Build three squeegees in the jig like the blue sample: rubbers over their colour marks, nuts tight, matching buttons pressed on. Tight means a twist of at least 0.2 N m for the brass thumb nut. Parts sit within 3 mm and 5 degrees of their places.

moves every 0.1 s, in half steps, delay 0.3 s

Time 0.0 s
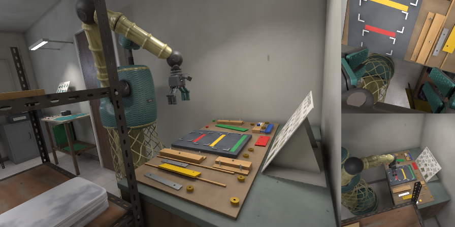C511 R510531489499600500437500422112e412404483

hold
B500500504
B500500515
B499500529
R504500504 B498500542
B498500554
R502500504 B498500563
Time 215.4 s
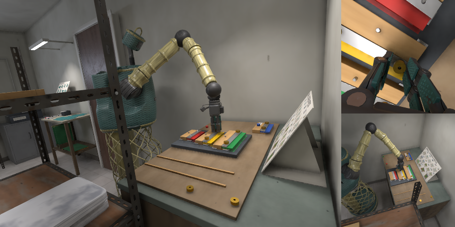C511 R561578501500600500520500598032e529428571

R500498500500392500500
R500498500500392500500
R500498500500392500500
R500500500500392500500
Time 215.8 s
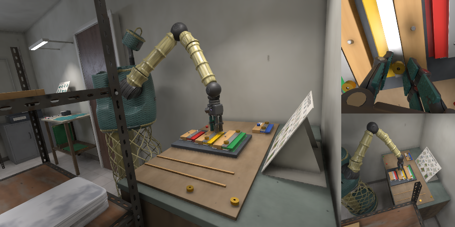C511 R561578501500600501433499574032e523419555

R500500502500392500500
R500500502500392500500
R500498502500392500500
R500498500502392500500
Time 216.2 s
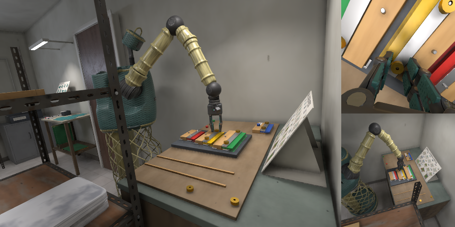C511 R561578501499600500401499510032e516415540

R500500500502392500500
R500500500500392498500
R500498500500392498500
R498498502500392500500
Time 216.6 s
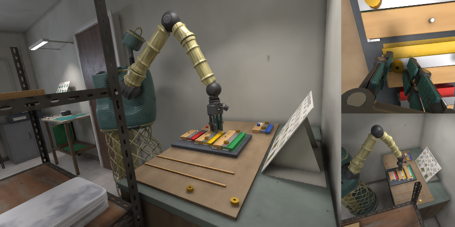C511 R561578501499600501425500433032e510413525

R498500502500392500500
R500500500500392500500
R500500500500394500500
R500498502500394498500
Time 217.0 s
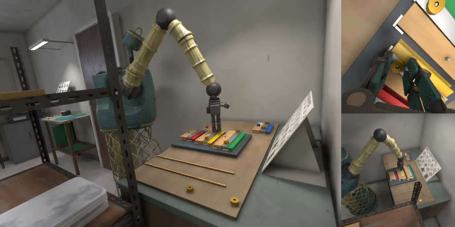C511 R561578501499600501499501400032e503414510

R500498502500392498500
R500498500500392500500
R500500500500392500500
R500500500500400500500e466536426
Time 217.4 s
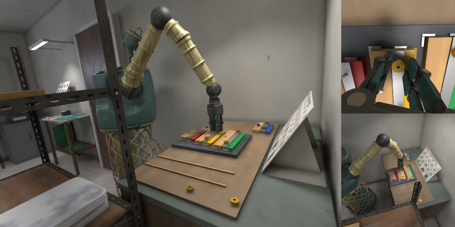C511 R561577501500600501573501432032e496418495

R500500500500438500500
hold
R500498504500498498500
hold
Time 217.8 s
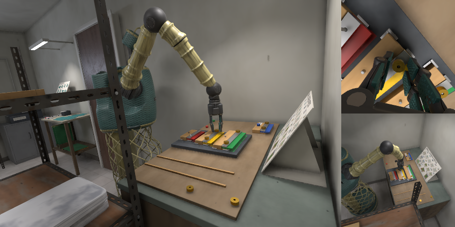C511 R561577501499600501600501501032e489425481

hold
R498500500500546502468
R500500500500592502500
R502498504500608500500
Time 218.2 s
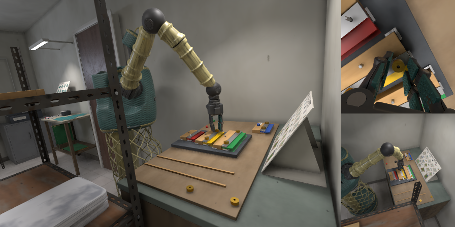C511 R561577501500600500600500505032e489425481

R498498502500610500500
R498498498500610500500
R500498498500608502500
R498500498498608502500
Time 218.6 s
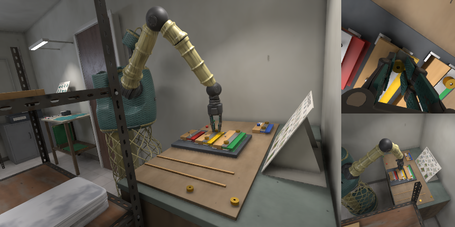C511 R561578501500600501582501443021e496418496

R498498498498608502500
R498498498498610502500
R498500498500610502500
R498500498500608502500
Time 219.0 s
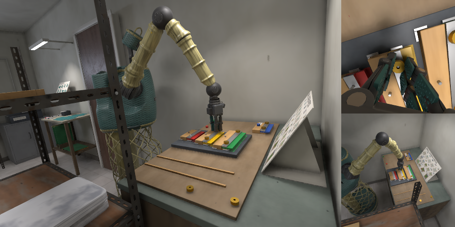C511 R561578501500600501513501401021e503414511

R498500498498608502500
R498500498498608502500
R498498498498608502500
R498498498498610502500e527506568
